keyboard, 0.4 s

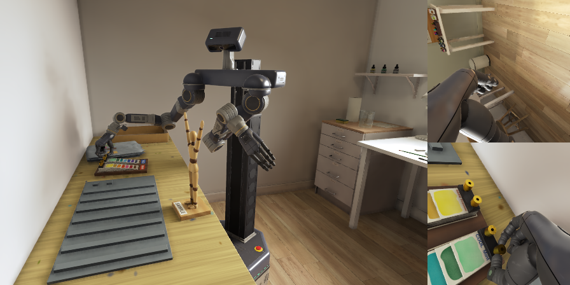R -604 484 1378, 1 100 1, -67 2 -74, 6, tips 18 32 106, 18 62 108, 7 43 71, -10 40 64, -22 40 57. L 205 347 994, 69 65 31, -15 -29 95, 96, tips 15 12 123, 21 -106 124, 4 -106 125, -13 -107 122, -28 -104 102. Base. Camera 533, 0 27 96, 100 -1 0

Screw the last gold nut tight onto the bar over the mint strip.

R> e5 x6 thumb 2 11 -6 index 2 -10 -7 middle 0 0 -4 ring 0 0 -3 little 0 0 -3
